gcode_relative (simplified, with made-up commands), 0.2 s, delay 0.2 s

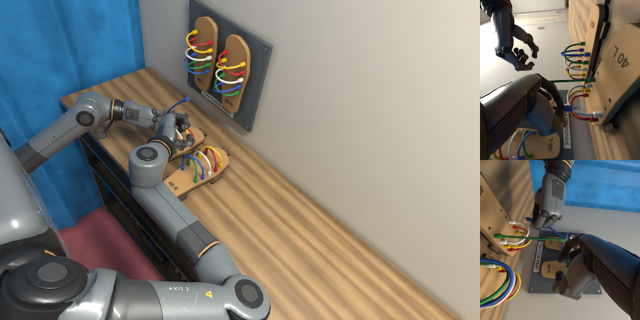R 516 66 187, 88 -2 -47, 19 93 31, 8, tips 17 29 107, 26 64 109, 6 44 75, -13 41 67. L 522 211 107, 86 7 -50, -25 92 -31, 0, tips 18 -37 108, 24 -51 109, 6 -46 63, -14 -43 56. Base. Camera 166 -424 779, 51 42 -75, 75 -65 15

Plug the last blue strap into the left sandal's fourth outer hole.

T1 G91 G1 X0.0 Y0.0 Z0.0 A0.0 B0.0 C0.0 S8.0
T2 M100 (middle) 0.0 1.0 1.1
